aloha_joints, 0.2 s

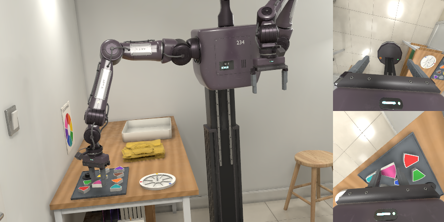R joints -13 99 -54 82 -24 16 -53, 203 -643 53, 0 0 -100, -62 -78 0, 43. L joints 160 11 -136 123 -31 44 -163, 372 54 402, 0 0 -100, 0 -100 0, 110. Torso joints 832. Base. Camera 1740 -552 678, -96 14 -22, 16 98 -8
[2.784, 0.196, -2.376, 2.154, -0.548, 0.772, -2.841, 1.00, -0.223, 1.728, -0.943, 1.426, -0.414, 0.285, -0.925, 0.39, 0.832, 0.000, 0.000, 0.000]

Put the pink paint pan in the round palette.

[2.784, 0.196, -2.376, 2.154, -0.548, 0.773, -2.841, 1.00, -0.225, 1.802, -0.969, 1.526, -0.374, 0.267, -0.960, 0.38, 0.832, 0.000, 0.000, 0.000]
